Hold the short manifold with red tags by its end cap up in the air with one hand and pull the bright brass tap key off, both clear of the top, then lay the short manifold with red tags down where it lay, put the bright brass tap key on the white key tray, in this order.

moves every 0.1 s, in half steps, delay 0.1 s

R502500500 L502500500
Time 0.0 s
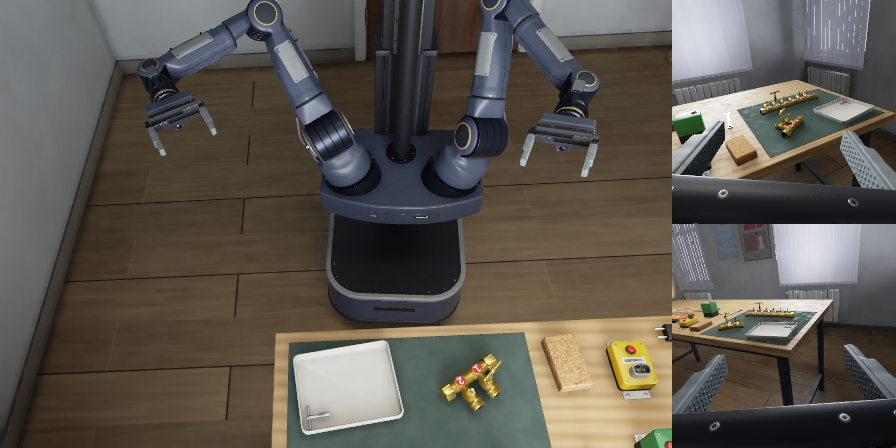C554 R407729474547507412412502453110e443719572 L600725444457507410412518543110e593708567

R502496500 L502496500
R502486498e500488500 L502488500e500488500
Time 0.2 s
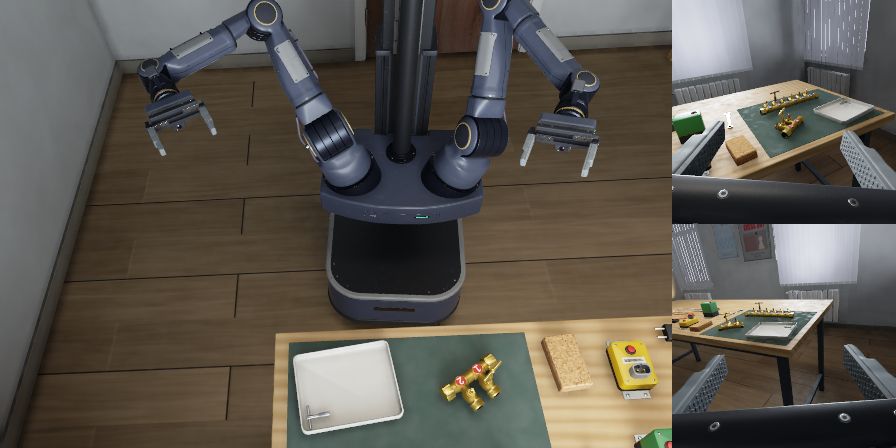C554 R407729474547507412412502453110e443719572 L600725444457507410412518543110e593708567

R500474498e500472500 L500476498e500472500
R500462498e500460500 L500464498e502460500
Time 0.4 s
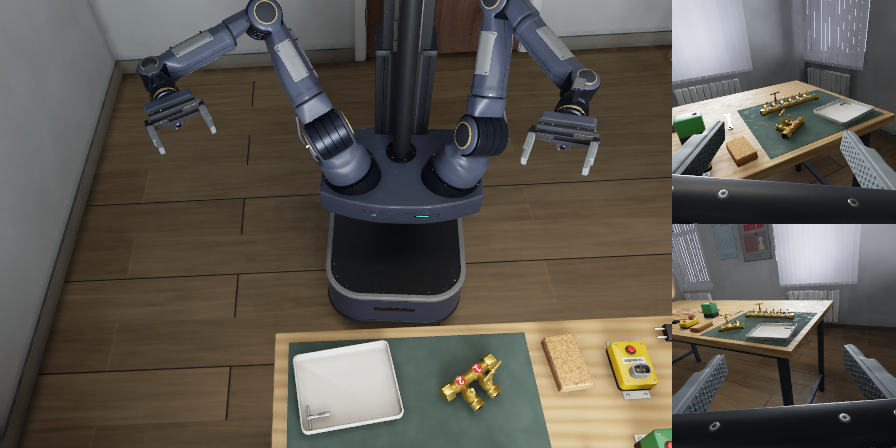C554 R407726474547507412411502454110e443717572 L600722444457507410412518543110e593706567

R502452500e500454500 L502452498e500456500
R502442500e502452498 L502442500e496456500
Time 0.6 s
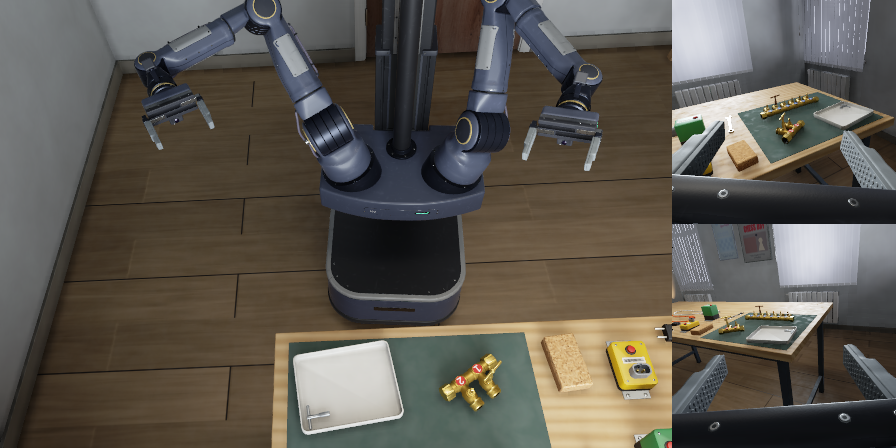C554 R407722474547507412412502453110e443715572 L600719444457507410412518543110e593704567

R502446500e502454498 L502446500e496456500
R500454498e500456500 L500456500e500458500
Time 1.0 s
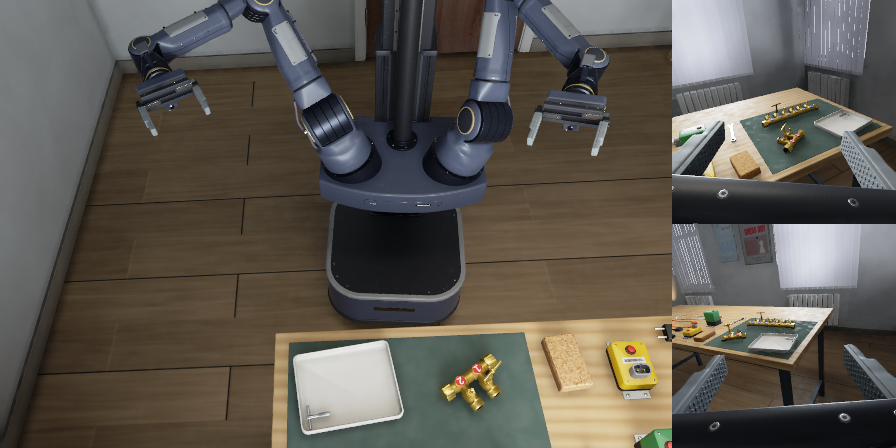C554 R407712474547507412412502453110e443705572 L600708444457507410412518543110e593695567

R502456500e500458500 L502456498e500456500
R502456498e500458500 L502456498e500456500
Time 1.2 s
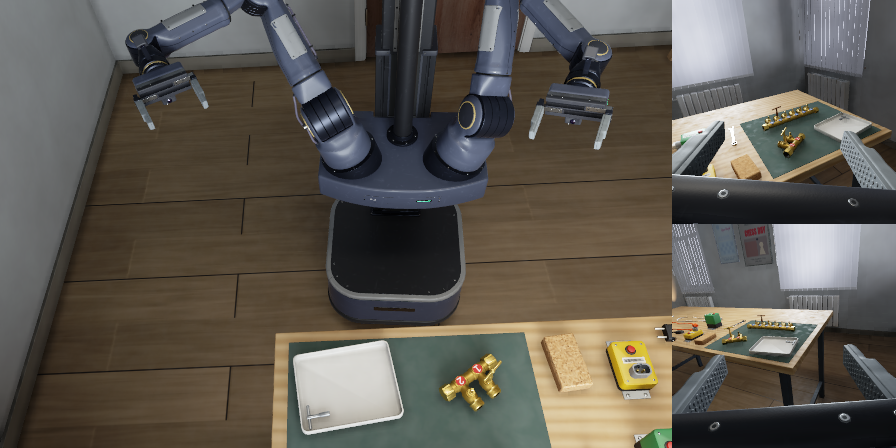C554 R407706474547507412412502453110e443698572 L600703444457507410412518543110e593688567

R502458498e500458502 L500460498e502456500
R502458500e500458500 L502460500e500456500
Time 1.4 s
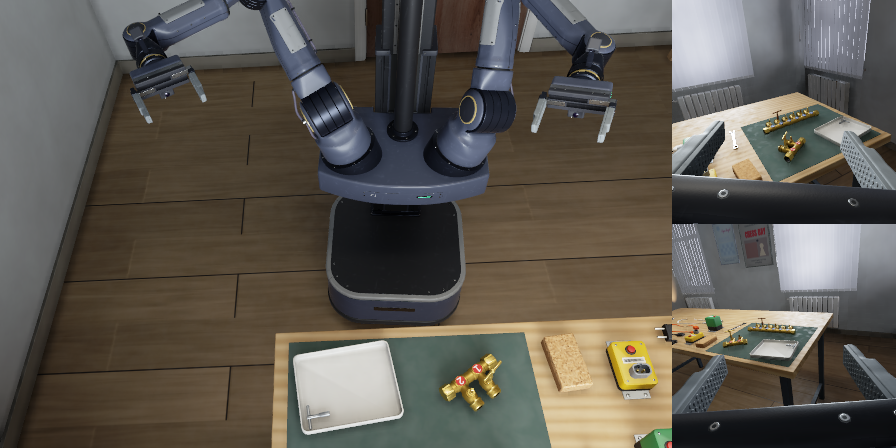C554 R407702474547507412412502453110e443694572 L600698444457507410412518543110e593683567

R502454500e500456500 L502456500e500456500
R502456500e500456500 L502456500e500456500
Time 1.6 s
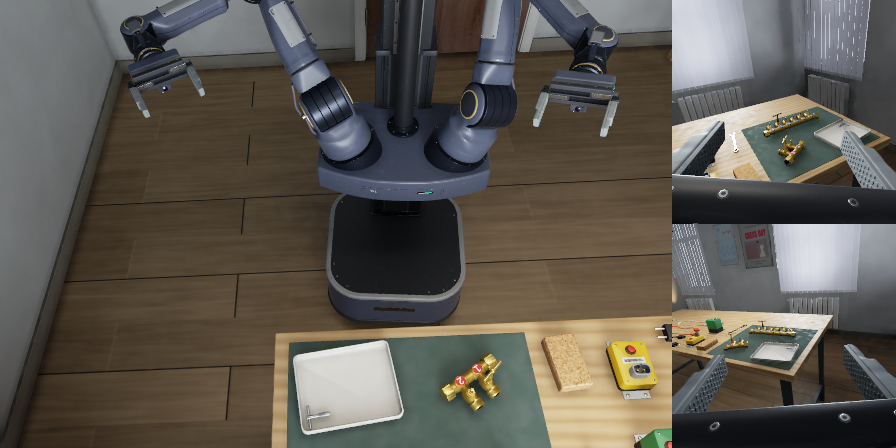C554 R407698474547507412412502453110e443692572 L600695444457507410412518543110e593681567

R500456498e500456500 L500456500e500456500
R500458498e500456500 L500458498e500456500
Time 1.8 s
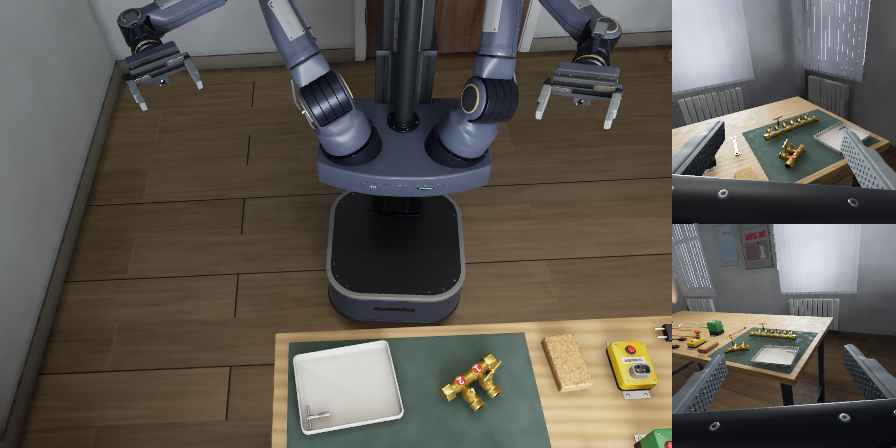C554 R407694474547507412412502453110e443687572 L600690444457507410412518543110e593676567

R502462500e498458502 L502464498e502456500
R502474500e498466504 L502476498e504462500
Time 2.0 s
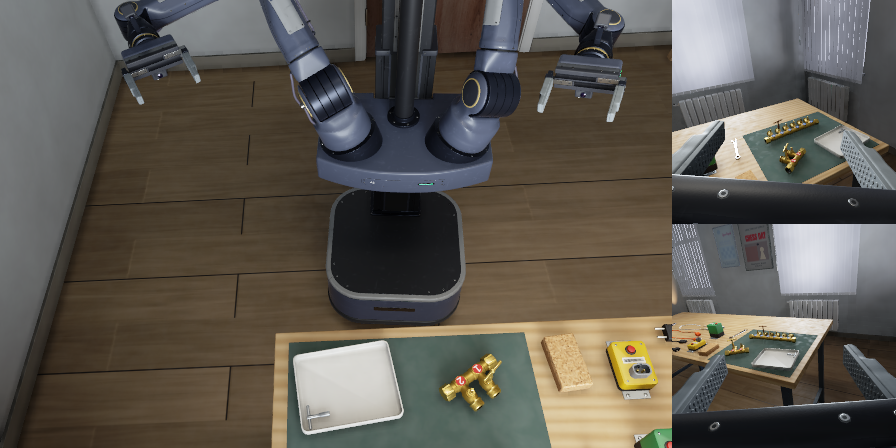C554 R407690474547507412412502453110e443683572 L600686444457507410412518543110e593672567

R502488500 L502490500
hold
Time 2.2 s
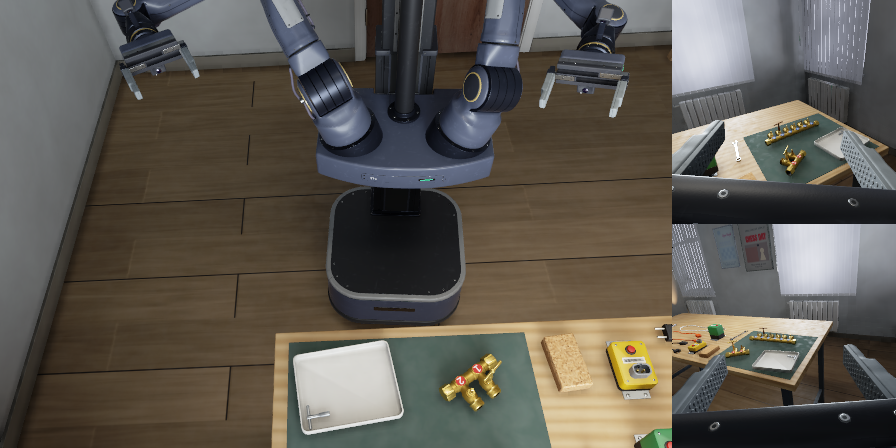C554 R407687474546507412411502454110e443679572 L600684444457507410412518543110e593668567

hold
hold
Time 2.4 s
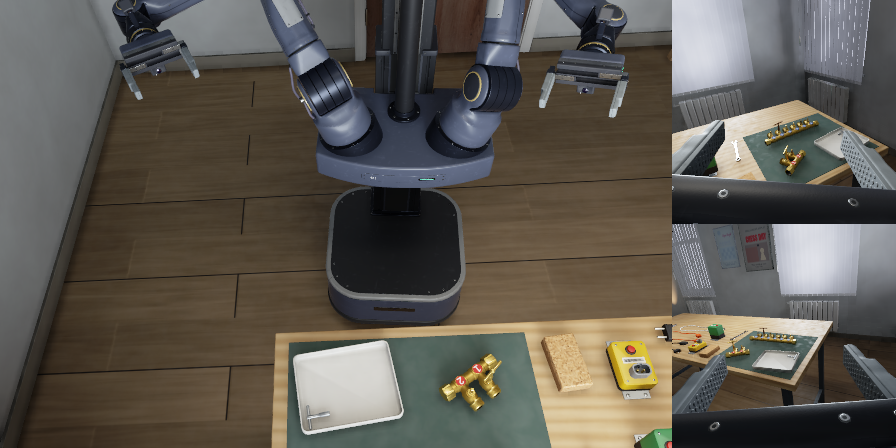C554 R407688474547507412412502453110e443678572 L600684444457507410412518543110e593667567

hold
hold
Re509478483
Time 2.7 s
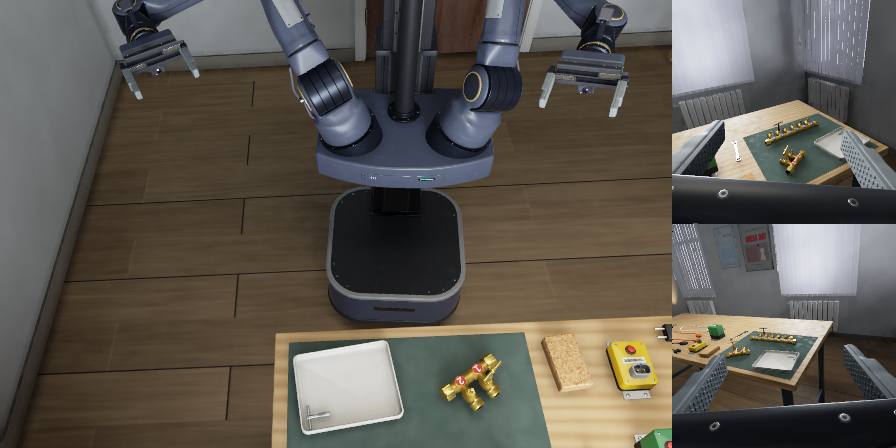C554 R407687474547507412412502453110e443678572 L600684444457507410412518543110e593667567

Re519458464
Re523450452
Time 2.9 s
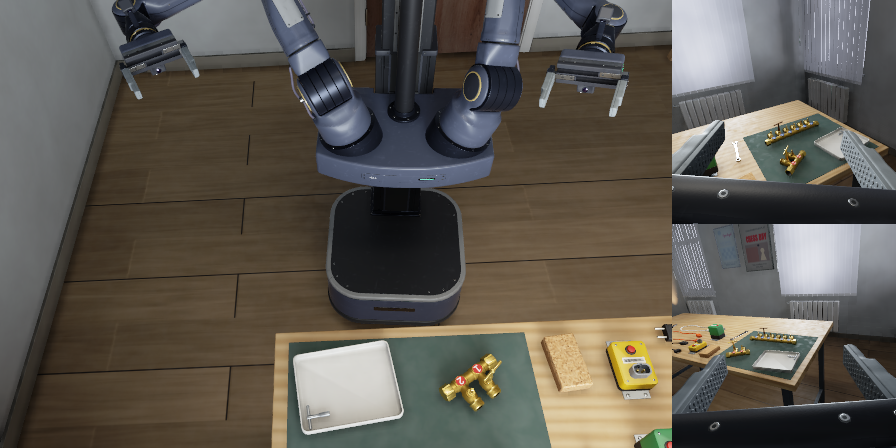C554 R407687474547507412412502453110e443677571 L600684444457507410412518543110e593667567

Re522452446
Re522454440
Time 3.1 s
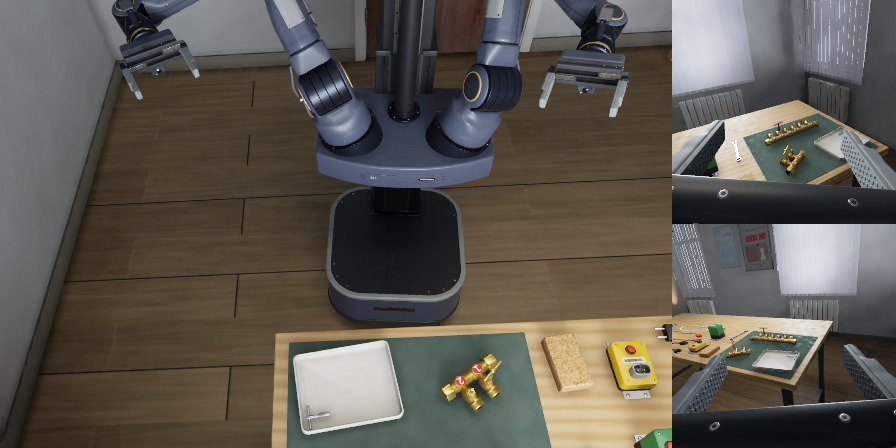C554 R407687474547507412412502453110e446672566 L600684444457507410412518543110e593667567

R504500498500500500460e518460443 L500500496500500500460
R511504489500498504460e511474461 L497506486504502498460
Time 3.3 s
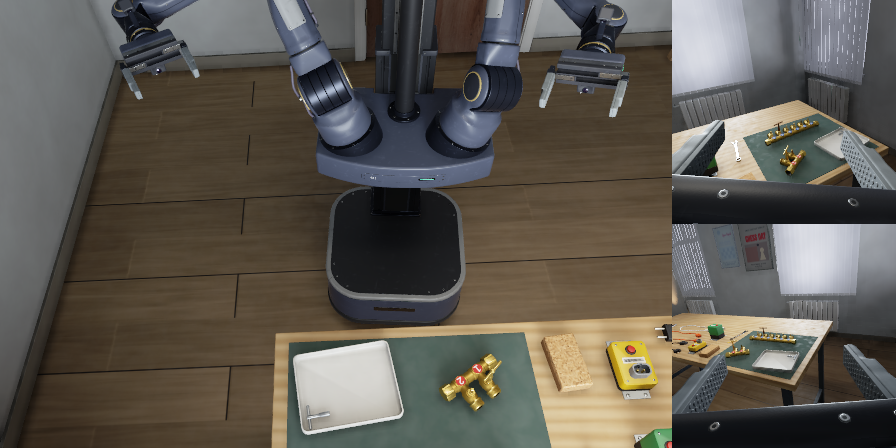C554 R407687474546507412411502454110e448667560 L600684444457507410412518543110e593667567

R524512478499494508460e507486479 L490514473508504495460
R547522460499490514500e507492487 L480528447511508491500
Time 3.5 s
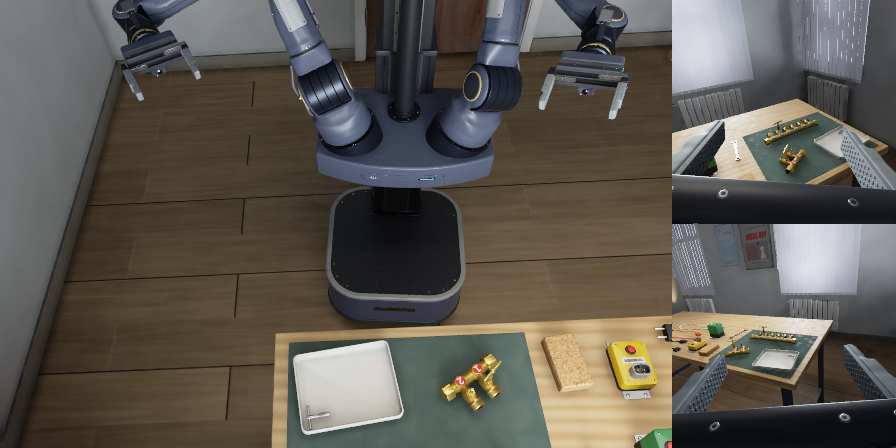C554 R409688473547508412412500453110e450663556 L600685442457509410412518544107e594666566

R564532445499486520460 L471540426517510489460
R577540434500484524460 L465550408521512486460
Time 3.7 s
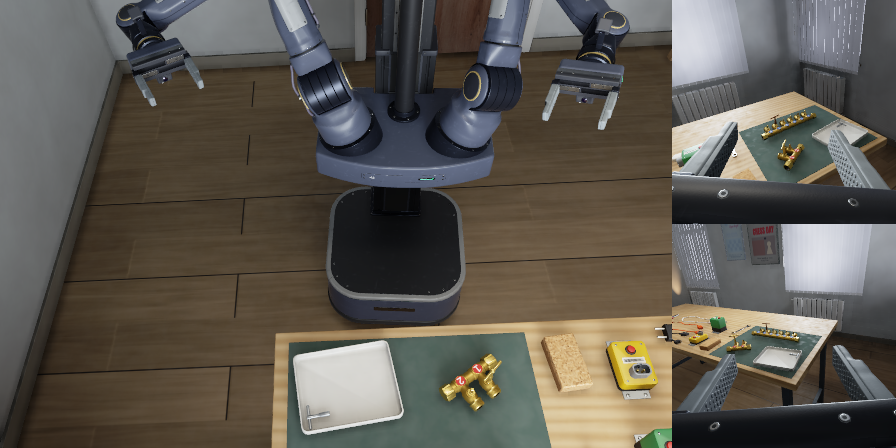C554 R414691469550510414414495449083e450663554 L597688436454514412414519548078e596664561

R581542432498484526462 L465552406521512484462
R581542434500484526500 L465550408521512484500
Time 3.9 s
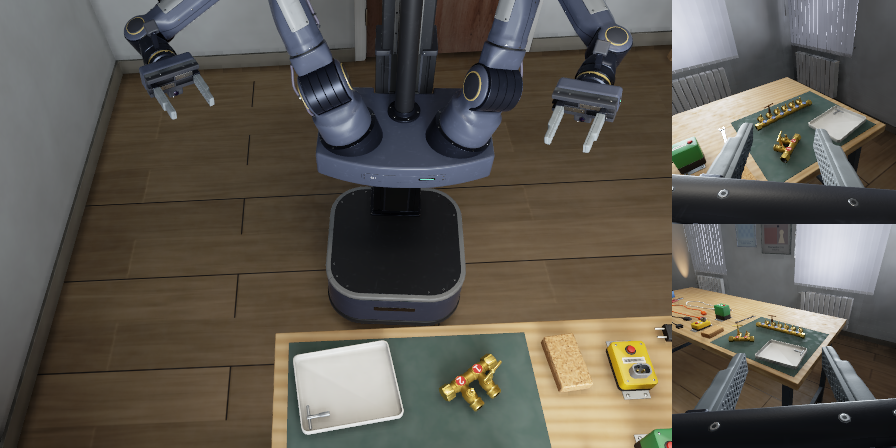C554 R422695462554514417418488444070e451662553 L593693427451524416417519553050e601659551

R580542436500484526500 L465550408523512484500
R581544434500482526500 L463550406523512484500
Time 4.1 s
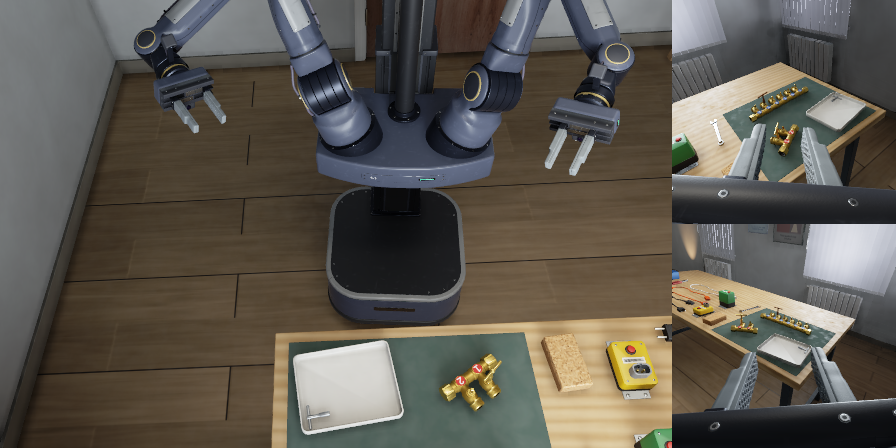C554 R431700455557519420423480440043e451661551 L590699417449533420421519558033e605656540

R579544434498484526500 L465550408521512484500
R579542434498484526500 L465550408521512484500
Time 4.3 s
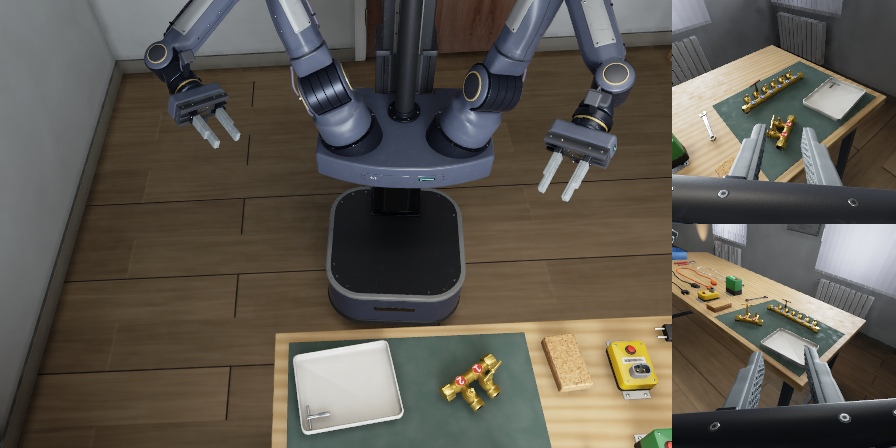C554 R439705448560524424429473435038e451660548 L586704407448542426425519563033e609655528

R579542434498484526500 L465548410521512484500
R579542434500484526500 L465548410521510484500
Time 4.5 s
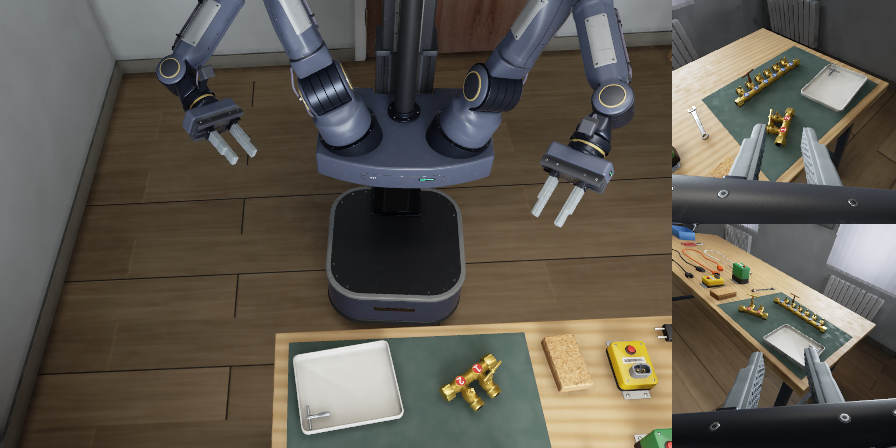C554 R447709441562529427436465431038e451659544 L582709397447551432429518568033e612655515

R578542436500484526500 L467548410521510484500
R578542436498484524500 L465548410523512484500
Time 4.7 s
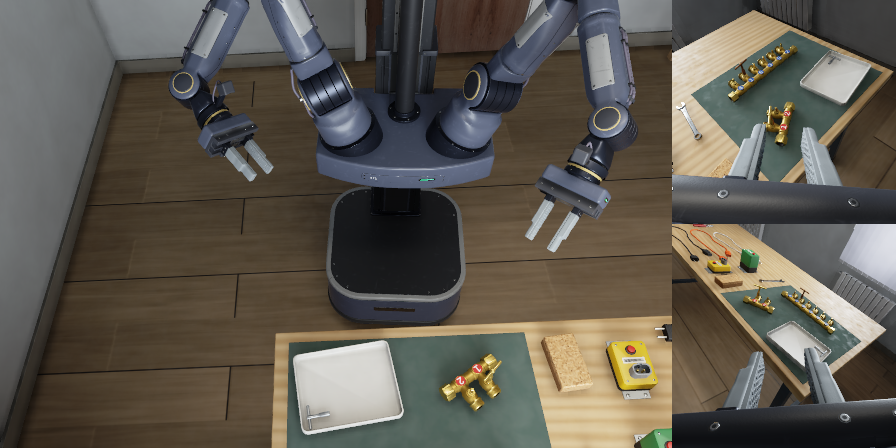C554 R455714434563535431444460428038e451657537 L578715388448559438433516572033e614657502

R579544434498484524500 L467548410523512482500
R577542434498484526500 L468548412521512482500
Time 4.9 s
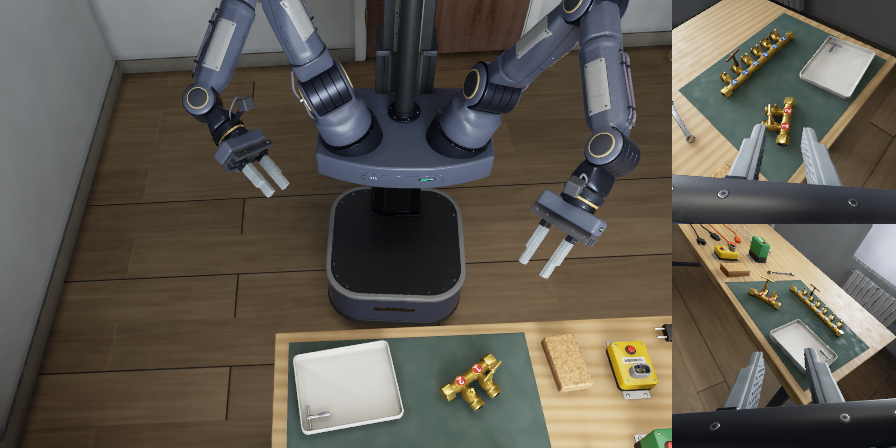C554 R464718427564540434452455425038e452656530 L575720378448567446437513577033e613660489

R578542436498482526500 L466548412521512484500
R576542436498484526500 L470544420519510487500
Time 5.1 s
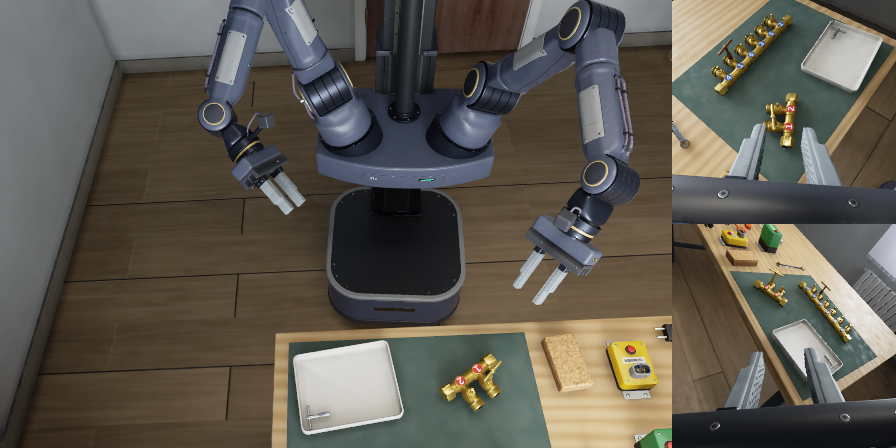C554 R472723420564546438461450423038e455655521 L571725369451574454442511581033e609665476

R577542434498484526500 L473536428517510487500
R578540436498484526500e554504414 L482524449511506491500
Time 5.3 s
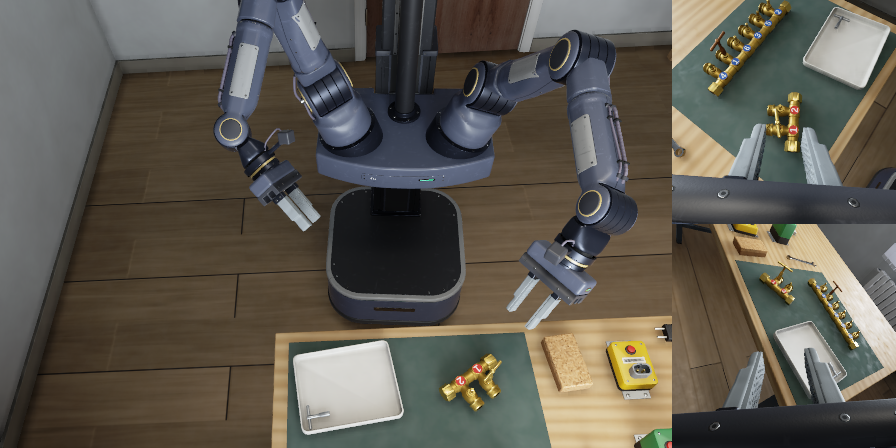C554 R480728413563552442471446421038e459654512 L568730360453579462445507583033e604672463

R578542436498484526500 L488512473506504496500
R578542436498484526500 L497502490
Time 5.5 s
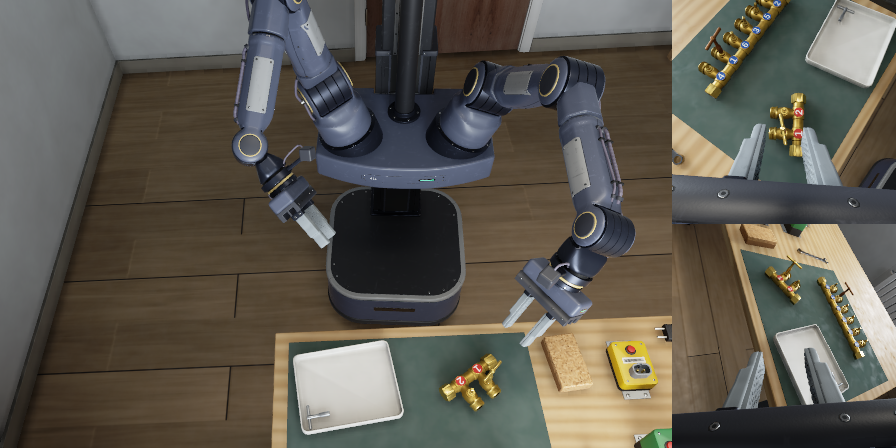C554 R488732406561557445481444420038e464654504 L566732356454582466447505585033e599679455

R575542434498484524500
R575542434498484524500
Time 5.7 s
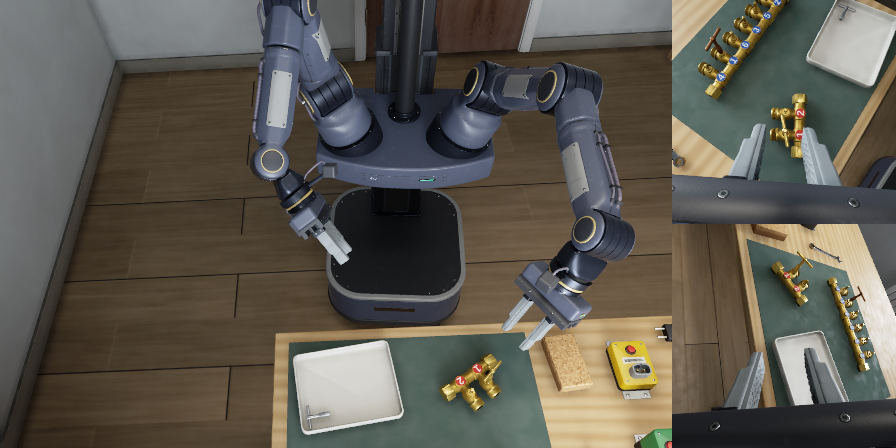C554 R496737399559563449491442419038e471656496 L566733355454583467448505585033e598681453

R577542434498484526500
R575540434498484526500
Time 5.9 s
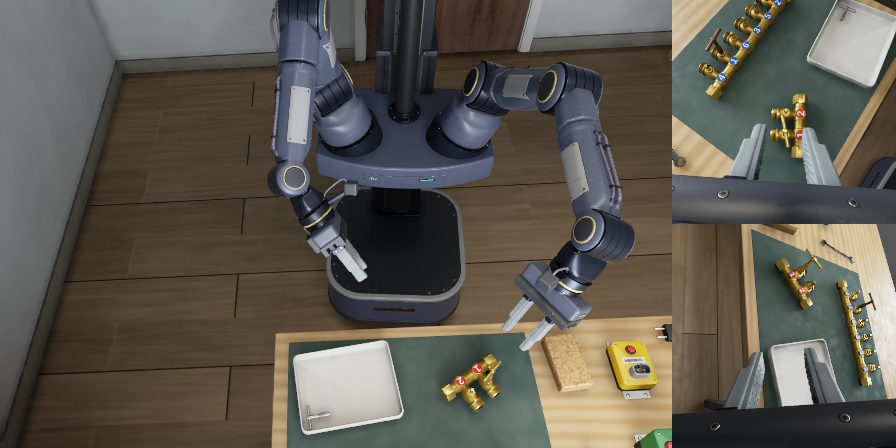C554 R506743390555569453504441419038e481660484 L566733355454582467448505585033e598681453

R573540433498484526500
R573542433498484526500e585554434
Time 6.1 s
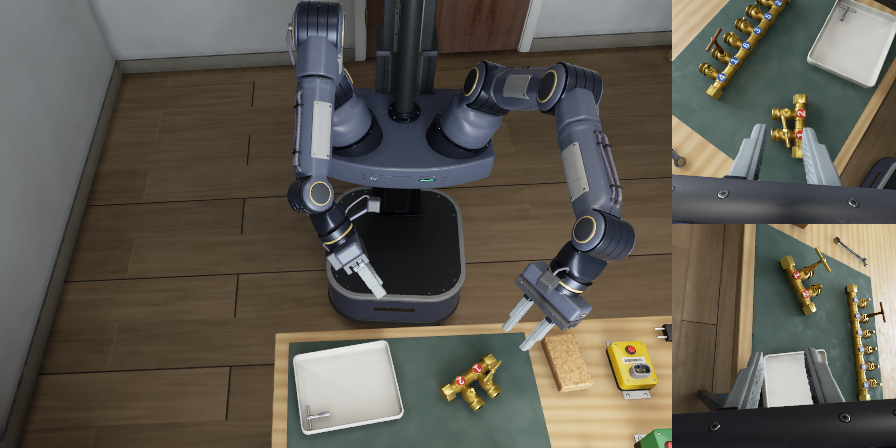C554 R512746385552572455512441420038e484662481 L566733355454582467448505585033e598681453

R573542434498484526500
R574540436498484526500
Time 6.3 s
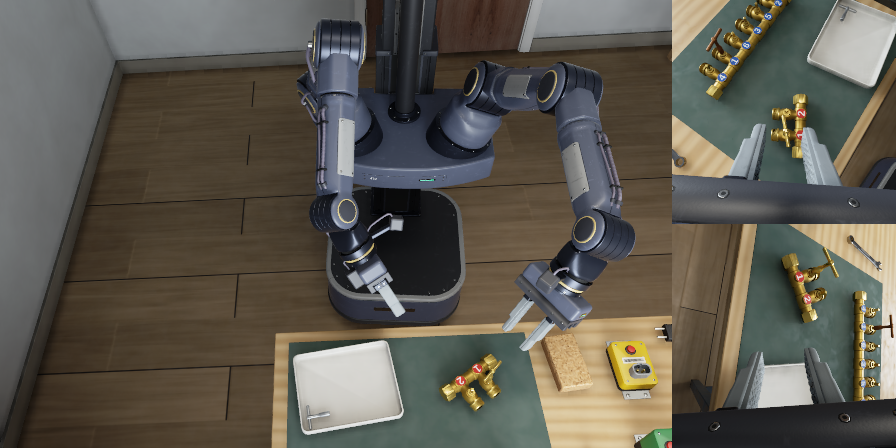C554 R520751378548577458522443421038e493667474 L566733355454582466448505585033e598681453

R571540433498484524500
R567538435498486524500
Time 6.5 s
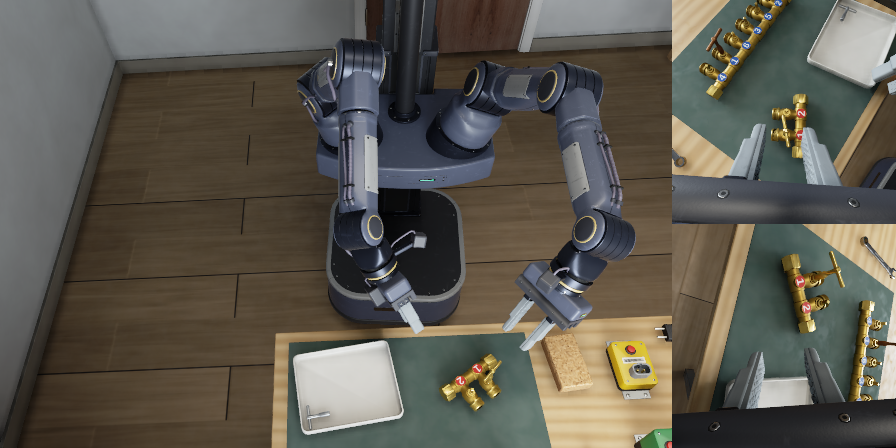C554 R529756369542582461535446424038e505678465 L566733355454582466448505585033e598681453

R564536439498486522500
R549526456497490516500
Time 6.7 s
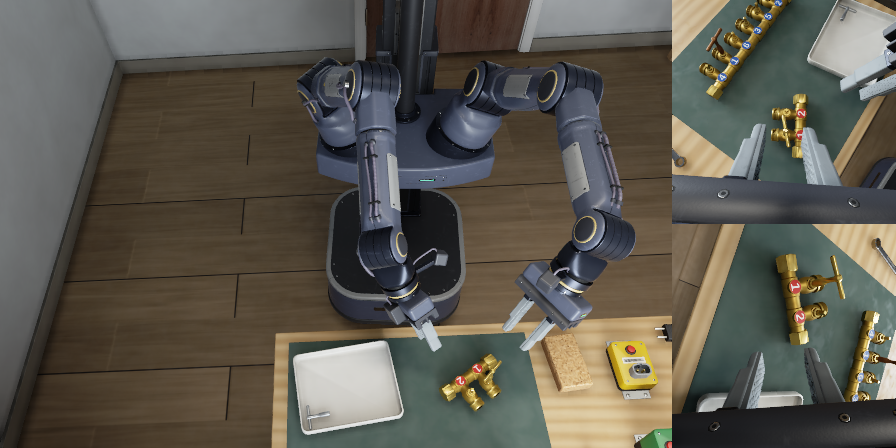C554 R535759364538585462541448425038e508682462 L566733355454582466448505585033e598681453

R528516474497492510500
R511506489
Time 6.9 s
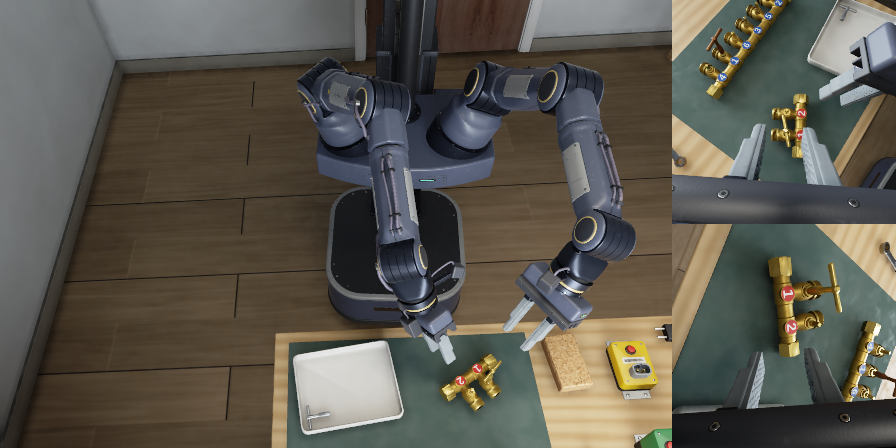C554 R540762360534586463547450427038e513690458 L567733355454582467448505585033e598681453

hold
R498498500500500500500
